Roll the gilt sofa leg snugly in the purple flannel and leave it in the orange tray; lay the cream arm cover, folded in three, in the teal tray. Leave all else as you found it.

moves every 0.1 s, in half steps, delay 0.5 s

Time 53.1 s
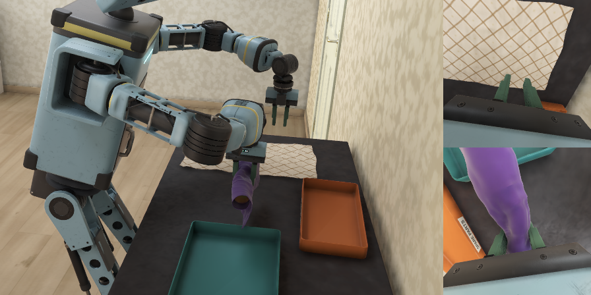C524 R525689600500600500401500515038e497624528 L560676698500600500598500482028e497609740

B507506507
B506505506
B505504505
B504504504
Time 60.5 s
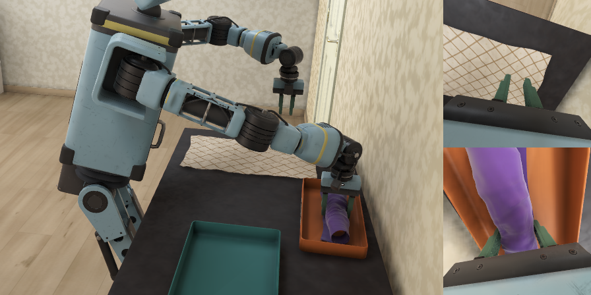C524 R595713601500600500401500516068e528633572 L568676729500600500600500494028e501609764

R500476500
R497456501
R491438507
R480428518
R459434535 L493502501
R439448553499500502500e498472469 L481506505
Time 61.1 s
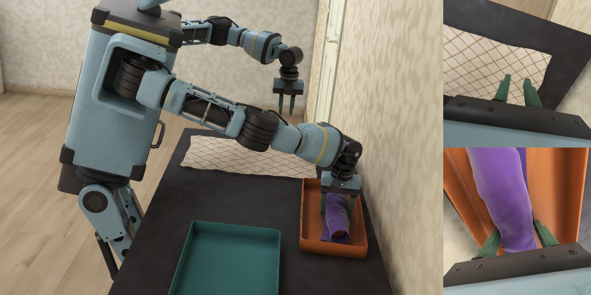C524 R595711601500600500401500516068e528632570 L568676729500600500600500494028e501609764

R424470568499498502460e499482480 L468512510
R415486580 L455518514500502500500
R407502585 L446522515
R406504587501498503500 L442520515500502500500
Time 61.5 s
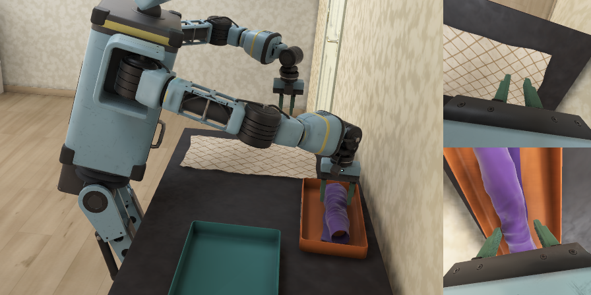C524 R593698604501600500401501516068e528625562 L568676729500600500600500494028e501609764

R407506585 L439522516
R408506585499498502500e508508538 L439522516500502500500
R408506587e508508549 L442522515
R408506587e508512555 L441522517499502502500
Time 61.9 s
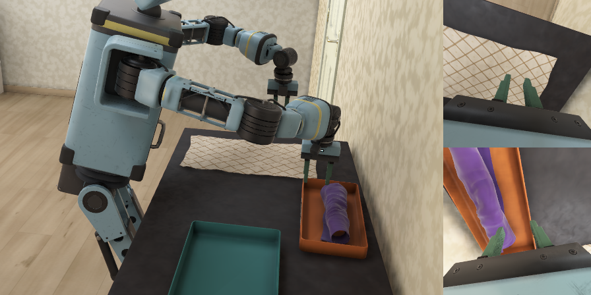C524 R576692619501600500401501515039e528624560 L560679731500600500600500493028e495610771

R408506585499498502500 L439522516499502502500
R408506585 L440524514500502500500
R408504585 L442522515500502500500
R407506585500498500500 L441522517e454498522
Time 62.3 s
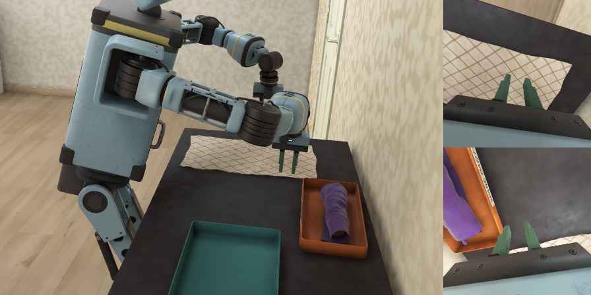C524 R556693638500600500401500514028e529626567 L548684734501600500600499491028e485611778

R412506583 L442522515500502500500
R415506580 L446518515500502500500
R429506566499498502500 L454518511
R450502547 L468512509
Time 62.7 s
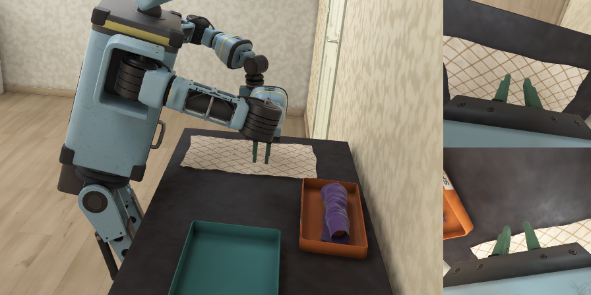C524 R536694657500600500401500513028e530630582 L535689737500600500599500490028e475613784

R475502524 L482508506
R490502509 L493502501
L498500499500502500500
hold
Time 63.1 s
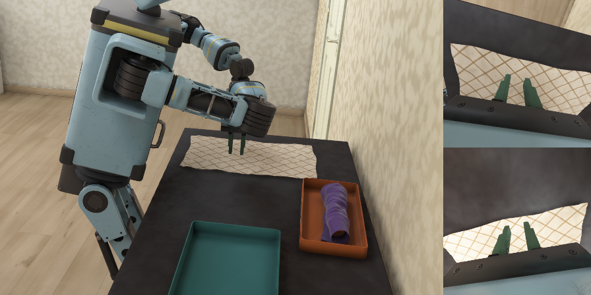C524 R517695674500600500401500512028e527633599 L523693741500600500599500489028e466613787

L502500501500500500500
R502506501 L502506501
R504516502 L500516500500498500500
R506532502501498498500 L498532499
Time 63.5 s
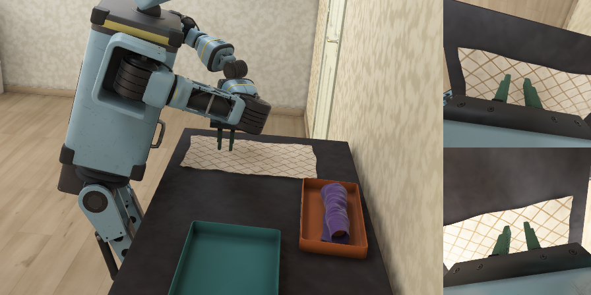C524 R512696679499600500401500512028e526634603 L519694742500600500599500489028e464613788

R505548504e495516502 L498546499500498500500
R505558504502498501500e491520505 L496554498500496500500
R505556504500498500500 L498554499
R504548502501498498500 L500548500
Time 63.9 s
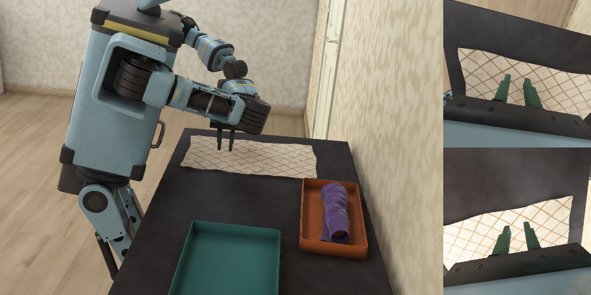C524 R512697679499600500401499512028e526635603 L520695742500600500599500488028e464614788

R500540500 L498540499
R502528501 L500528500
R500518500 L500518500
R500510500 L500510500
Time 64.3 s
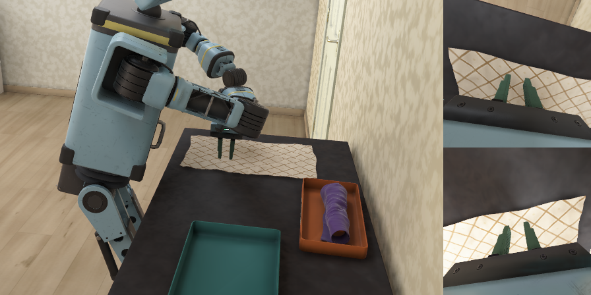C524 R513707680500600500401500510028e524639604 L519705741500600500600500491028e467618787

hold
hold
R500510500499500502495 L500506500499500502495
hold
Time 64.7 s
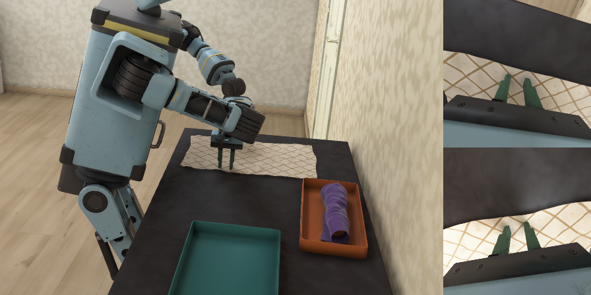C524 R513714680500600500400500509028e522642605 L519713742500600500600500491028e469620786

R500510500500500500495 L500506500498500499495
R498510499500500500495
R498510499499500502495 L500506500500500500495
R500510500499500502495
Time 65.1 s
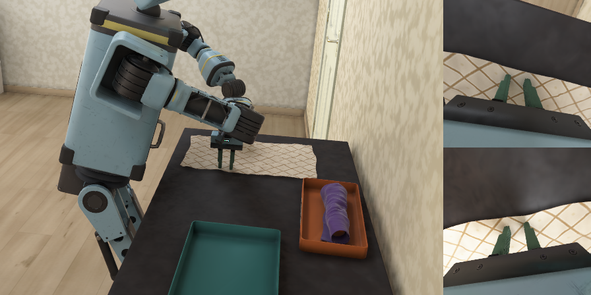C524 R513714680501600500400501509028e522642605 L519713741500600500600500491027e469620785

R501510498500500500495 L500506500500500500496
R501510498500500500496
R501510498499500502497 L499506502499500502497
R501510498499500502497
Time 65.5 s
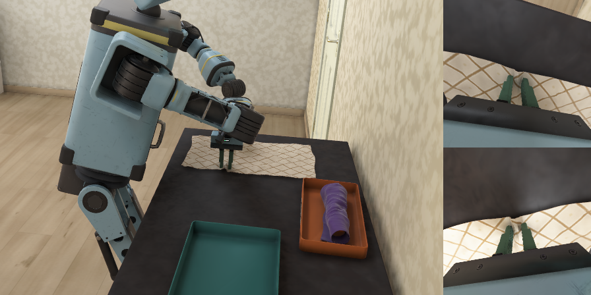C524 R513714680501600500400501509016e522642605 L519713741500600500600500491013e469620785

L499506502500500500497
R500510500500500500497
hold
R501510498 L499506502499500502505
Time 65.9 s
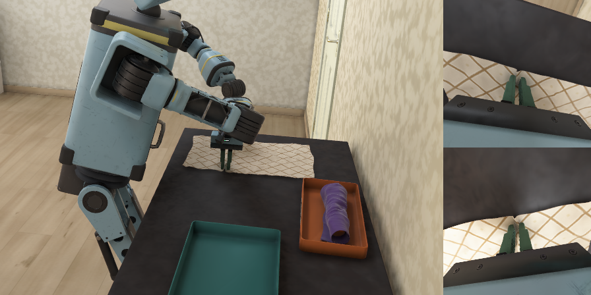C524 R513714680501600500400501509007e522642605 L519713741500600500600500491003e469620785

hold
hold
R501510498500500500505 L499506502500500500500
hold
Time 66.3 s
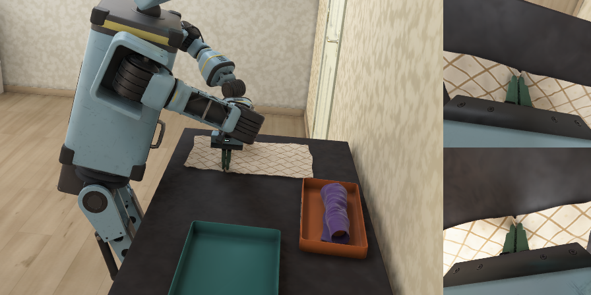C524 R513714680500600501400500509002e522642605 L519713741500600500600500491002e469620785

hold
R503498499 L502494501500500500500e502490501
R504484500499502497500 L504480502501500498500
R509458499500502496500 L509458499500500494500
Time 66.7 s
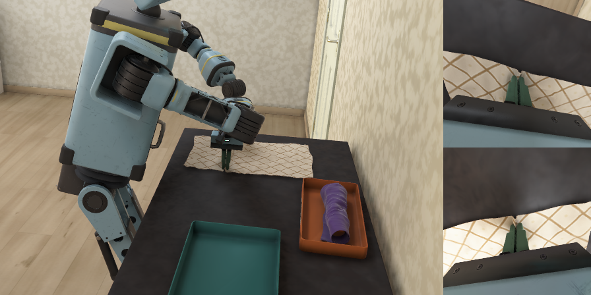C524 R513714680500600501400500509002e522642605 L519713741500600500600500491002e469620785

R511436500499500493500 L512438498499500491500
R518416499498498488500 L519418497498500488500
R527402498498500484500e523438503 L528404496497500486500
R535392495498500480500e523426501 L536392497497500481500
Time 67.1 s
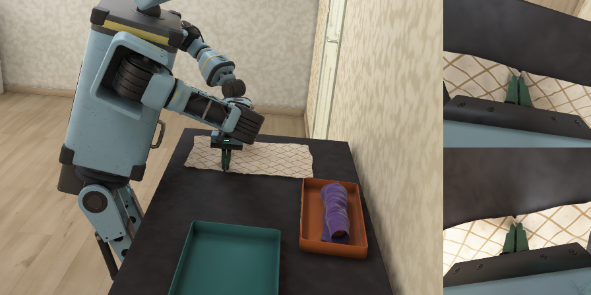C524 R514714680501600501400501509002e523642604 L519712741500600500600500491002e469619786

R539384495497500477500 L542384498498500478500
R541378495497500477500 L543380496499500476500
R543378496497500477500 L543380496499500476500
R543378496497500475500 L545378497497500475500
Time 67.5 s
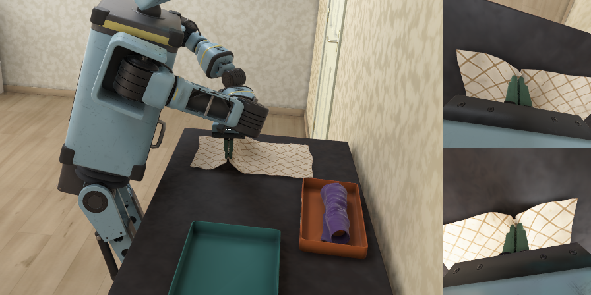C524 R516701680507600500401506509002e525635604 L522700741507600499599493491002e465615788

R543378496497500475500e504410502 L545376495497500475500e497470501
R542380493497500475500e496390498 L544378494497500477500e503468499
R541380489497500477500e492394492 L541380491498498478500
R542394472498496480500e491404468 L533394473499494480500
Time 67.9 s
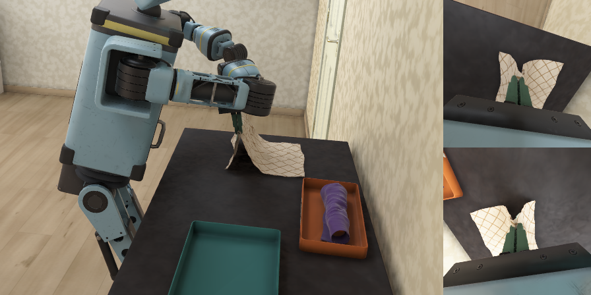C524 R526673679525597498403525509002e530615604 L531672740525597498596475491002e459608790

R540412450498490484500e495418439 L521412448498490484500
R537428422501486487500e500442407 L508428419499486487500
R532446401501482492500e502472380 L495446398501482492500
R532456390500478494500e497488367 L488454387500478494500
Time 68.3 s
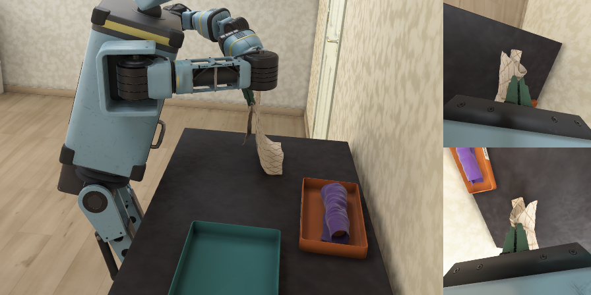C524 R535646678542591497410542508002e530594604 L541645739541591496591459492002e459602790

R533456388500478496500e486494362 L487454384500478496500
R530462391499480497500e477502367 L488460389499480497500
R527462403500482496500e470504379 L487462400500480496500
R520472426500486496500 L488474424499484497500
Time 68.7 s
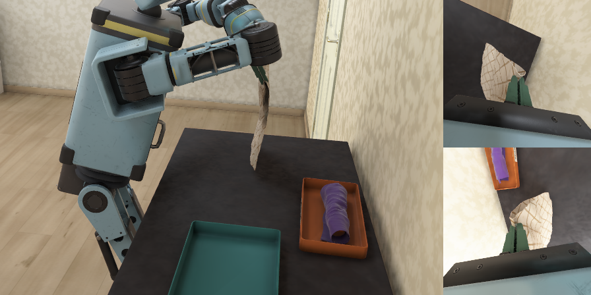C524 R543628665552585500415552501002e529581585 L544627726551586500586449499002e472594784

R513480453499490497500 L495482450499490497500
R507492479 L498492478
R503498497500498500500
R501500503
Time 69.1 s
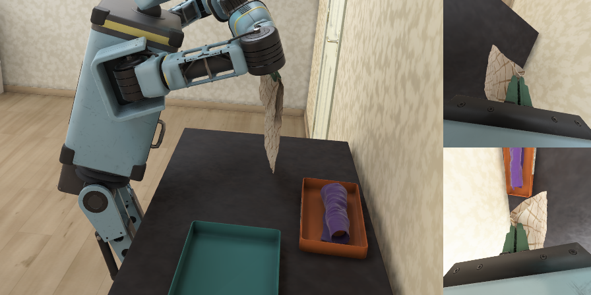C524 R549620644554584508417555489002e526581563 L542618705554584507583446511002e487585773

hold
hold
hold
B499498496
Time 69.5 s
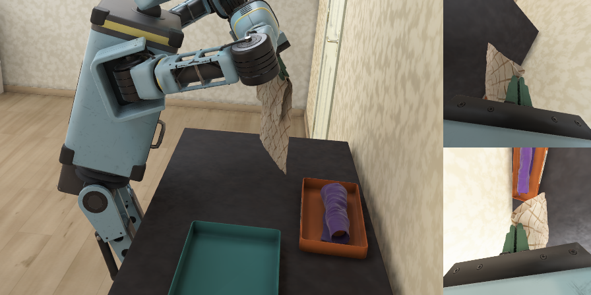C524 R553615632555583512419556482002e522582549 L540614693555583512581444518002e497578761

B496494487
B492488474
B487481462
B483475451
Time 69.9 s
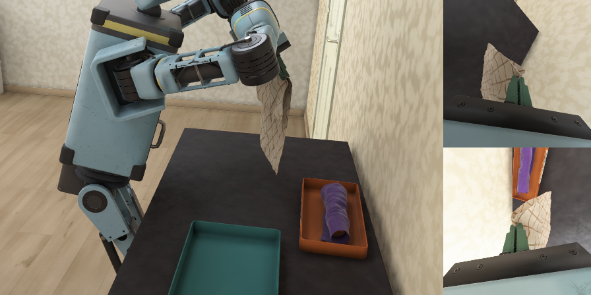C524 R553615633555583512419556483002e522582549 L540614693555583512581444518002e497578762

B480472442
B478469435
B477467430
B476467429
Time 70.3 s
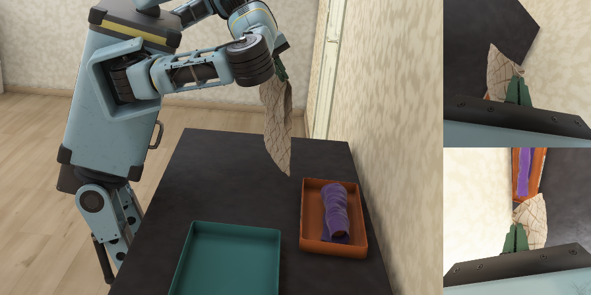C524 R550616624555583509418556487002e512582539 L541614684555583508582444513002e502578752

B477467430
B478469434
B480472439
B482475448
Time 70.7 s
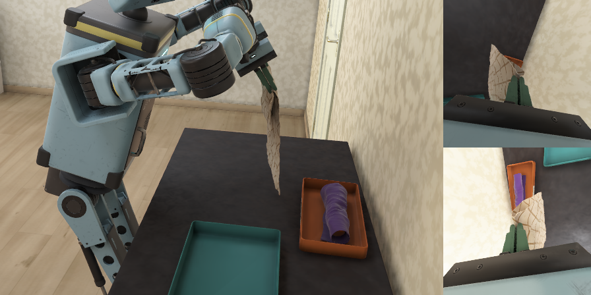C524 R536615590556583499417556502002e482582513 L538614652556583499583444499002e512578724

B486480458
L501500503 B490485469
B495492482
hold
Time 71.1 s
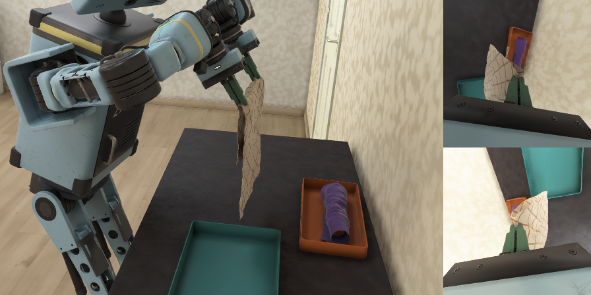C524 R513615556555583488419556518002e446582492 L527614616554583488581444482002e518578694

hold
hold
hold
hold
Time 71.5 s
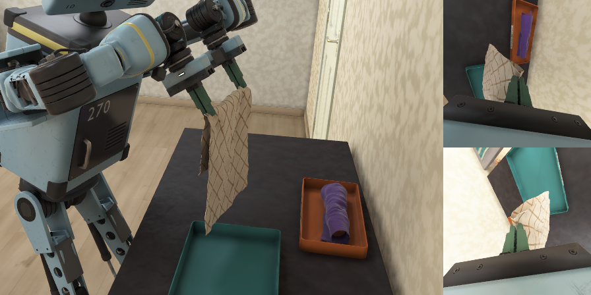C524 R497615540553583482422556528002e427582485 L518614597553583481578444472002e518578678

hold
hold
hold
hold
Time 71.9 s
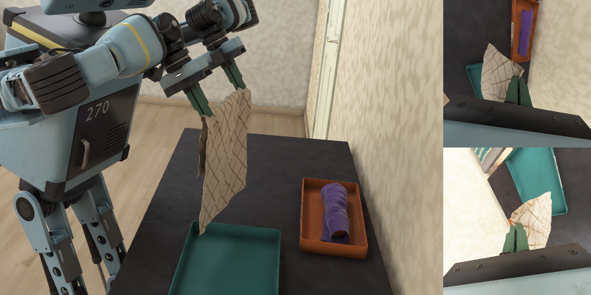C524 R498615540553583481422556528002e427582486 L519614598552583481578444472002e518578679

R499500491 L497500492
R497500481500498500500 L492500482500498500500
R496502468501496498500 L489502469501496498500
R496502457499494497500 L485504459499494497500
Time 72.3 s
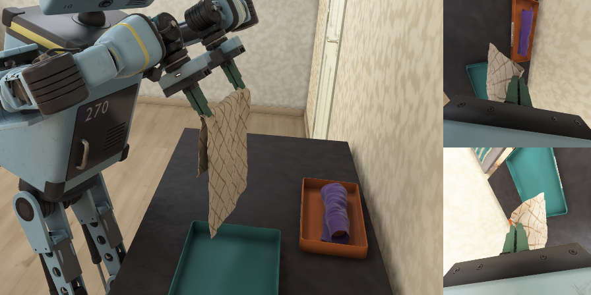C524 R497615540553583481422556528002e427582485 L518614597552583481578444472002e518578679

R495504444499492497500 L478504448499492497500
R494504435501492498500 L474502437499492497500
R493504422502490496500 L470504425500490496500
R493504413500488496500 L467506417500488496500e477476398
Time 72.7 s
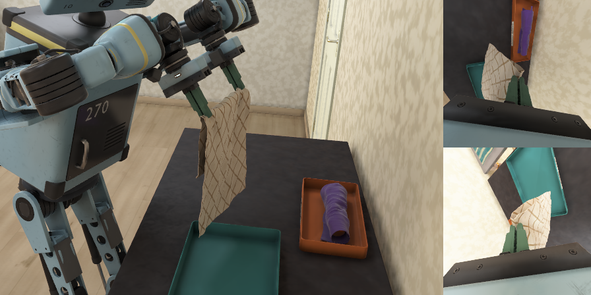C524 R497615537553583482422556527002e424583483 L517614595553583481578444473002e518577674

R490504409498488495500 L464506414499488497500e463460402
R491504412500490496500 L465504416499490497500e457464406
R492504421500490496500 L469506424500490496500e462486413
R495502429500490496500 L474504433499492497500e468498426
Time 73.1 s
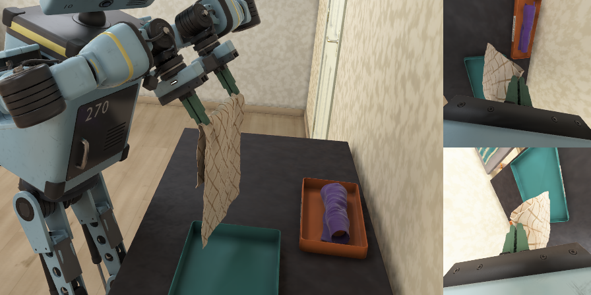C524 R496616525556582485421558522002e412589476 L513615583555582484579442478002e517575657

R497500440499492497500 L480502444499494497500
R496506453498494499500 L483506456499494497500
R499500467499496497500 L487500469499496497500
R498500478 L491500479498496499500
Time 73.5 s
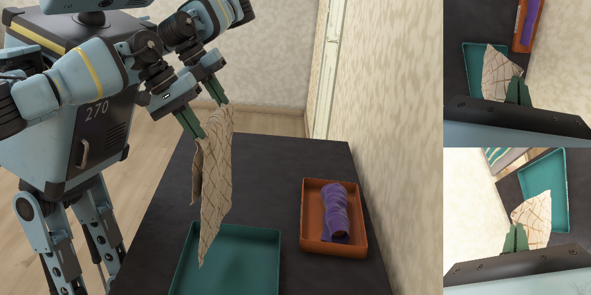C524 R494618505559580489421560515002e397595471 L505616565559580489579440485002e509569636

L496500490
R499500497
R500500500 L500500500
R500500500500498500500
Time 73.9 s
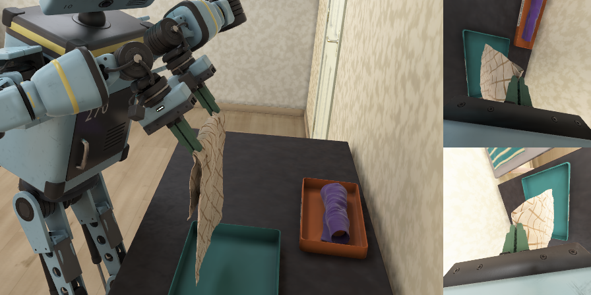C524 R493618493561579492422561510002e390597470 L501617553561579492578439489002e504569625

hold
hold
hold
hold
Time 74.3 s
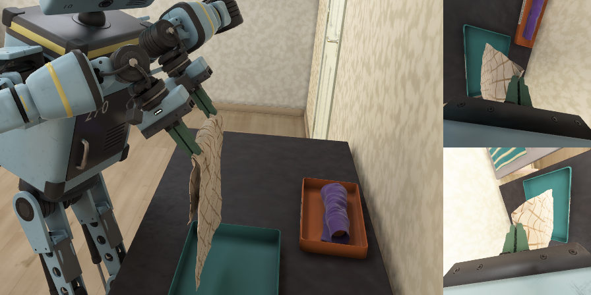C524 R493618491561579492422562510002e390598469 L500617551561579493578439491002e503569623

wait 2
R500510500 L500510500
R502524501 L500524500
R502546501e492510499 L500546500
R503560499e490514498 L503560499501500498500
R510568498e496518498 L512568498
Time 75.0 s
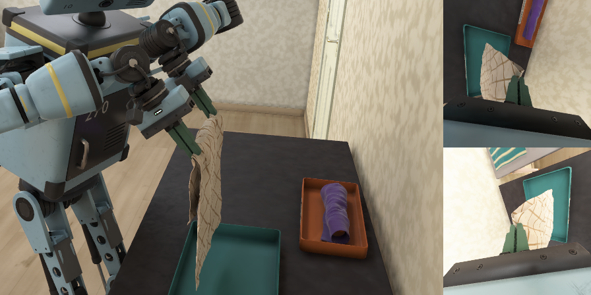C524 R493618491561579493422561509002e390598469 L500617551561579492578439491002e503569623

R521568496 L520568498
R536560496 L534562497500502500500
R550560495500502500500 L547562496
R558558491499502497500 L557558493
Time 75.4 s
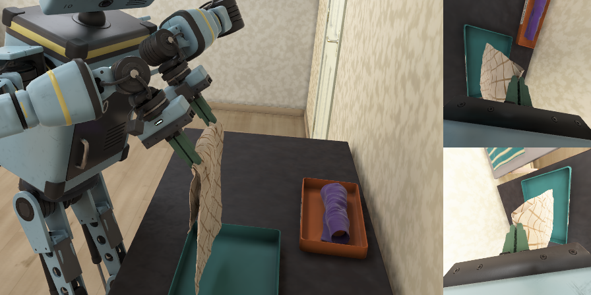C524 R493625491561579493422561509002e389599469 L500624551561579493578438491002e504572622

R562560491 L562560491499500497500e515532506
R564562492500500496500 L564562492e513530505
R568562492 L567562491499500497500
R569564490500500496500 L568564492499500497500
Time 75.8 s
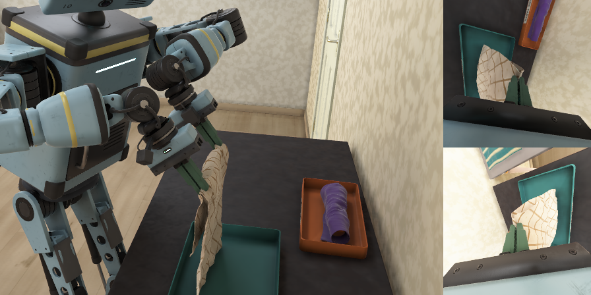C524 R500641490561579493422561509002e394604469 L507640550561579493578438490002e508581622

R571562490 L570564492500500496500
R568560492 L568560493
R564554492499502497500e558520526 L561556493
R548550494500502500500 L546552493499500502500
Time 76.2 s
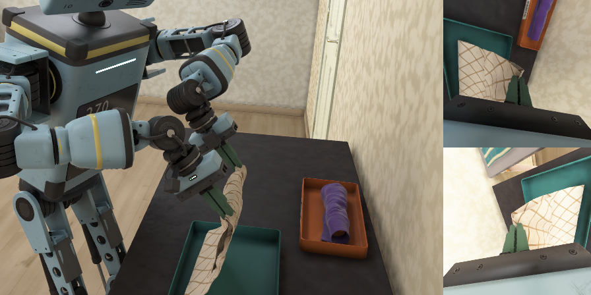C524 R514654488562578493423563509002e405610472 L521653549562578493577437490002e511589622

R526546495500500504500 L525548497500500504500
R492548499501500509500 L491548501501502509500
R462550504501500513500 L461550505501502513500e499520497
R441554506502500516500 L440554508502500516500e498522495
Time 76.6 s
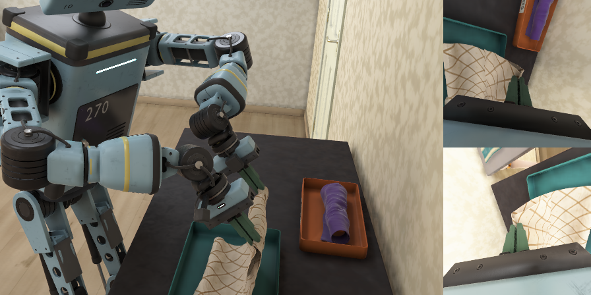C524 R529668487563577493424564509002e418616477 L536666547564577493576436490002e512599622

R432560508503500519500 L432558508501500518500e497528492
R432564508503500519500 L430564508503498519500
R434560507501500518500 L432560508503500519500
R434564507501500518500 L433560509503500519500
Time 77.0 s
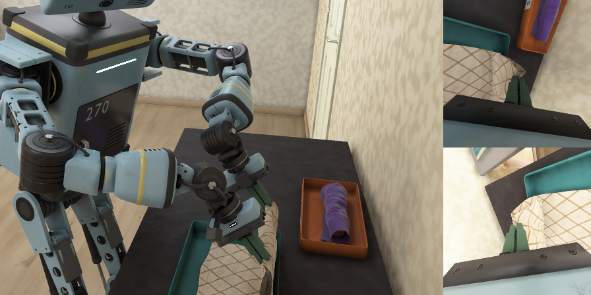C524 R528678486558581493420559510002e421620479 L536677547559581493580441490002e512605622

R438560509502500516500 L438558509501500518500
R440556508502500516500 L440556508501500518500
R445552508502500516500 L445552508502500516500
R455544505503500514500 L455544505501500513500e490526492
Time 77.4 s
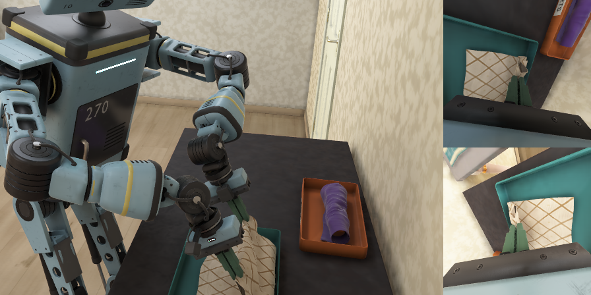C524 R514691488547588494413548511002e414623476 L521690549547588495587452489002e511612620

R464538503502500512500 L464538504501500509500
R475528503501500509500 L475526503501500507500
R486516503e500498500 L484516502
R493506501 L494506500
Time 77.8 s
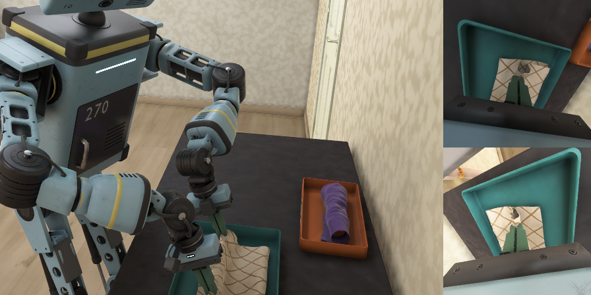C524 R501704490537593495408537511002e410626475 L508702551536593496592464489002e510620620

hold
hold
L502500501
hold
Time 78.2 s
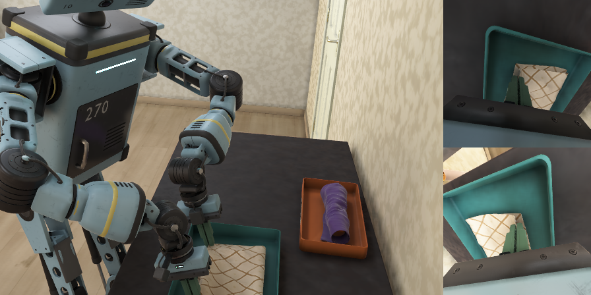C524 R495710490531595496406531512002e409627475 L502709551531595497594469488002e508624619

hold
hold
hold
hold
R500500500500500500524 L502500501500500500524
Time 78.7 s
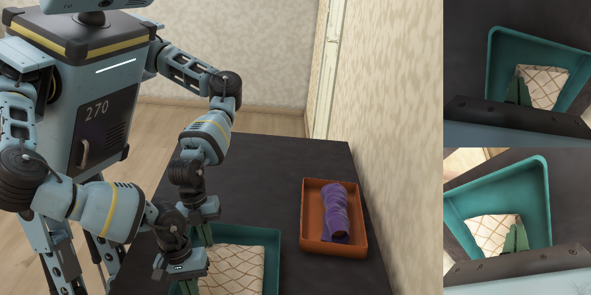C524 R495710490531595496406531512002e408627475 L502709551531595497594469488002e508624619

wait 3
L500498500
R500496500 L500496500
R500486500 L498486499
R499468502 L496468498
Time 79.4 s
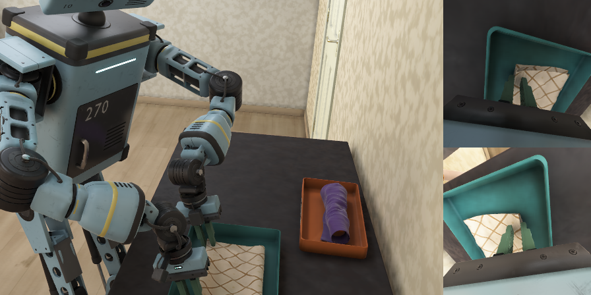C524 R495710490531595496406531511024e408627475 L502709551531595497594469488021e508624619

R495446502 L494446500499500502500
R488426502501498503500 L490426502500500504500
R484410502501498507500 L484410502500500506500e516444509
R480398502502500510500 L480398502501500509500e513438510
